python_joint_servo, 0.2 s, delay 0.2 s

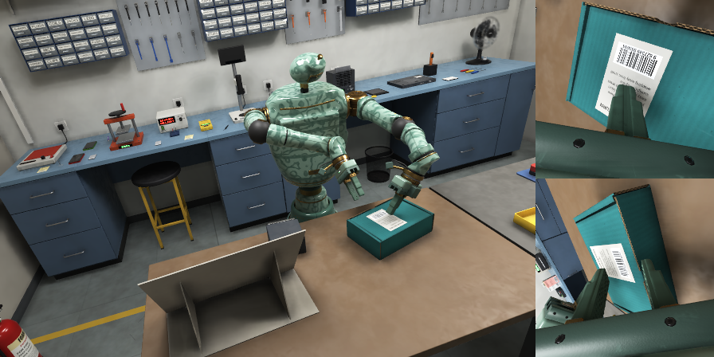R joints 109 5 -111 96 69 -74 26, 569 71 127, 71 20 -68, -66 -15 -74, 40. L joints 88 22 -71 43 130 -93 69, 669 150 106, 9 -54 -84, -39 76 -53, 0. Torso joints 313. Base. Camera 1568 -283 785, -88 3 -47, 11 98 -14
right.servo_j([1.909, 0.086, -1.931, 1.678, 1.199, -1.292, 0.459])
right.gripper.move(0.040)
left.servo_j([1.542, 0.381, -1.245, 0.757, 2.263, -1.615, 1.207])
left.gripper.move(0.000)
torso.move(0.313)
base.move(0.000, 0.000, 0.000)

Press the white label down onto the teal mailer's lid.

right.servo_j([2.034, 0.205, -1.959, 1.861, 1.562, -1.512, 0.815])
right.gripper.move(0.043)
left.servo_j([1.492, 0.514, -1.305, 1.076, 2.218, -1.483, 1.320])
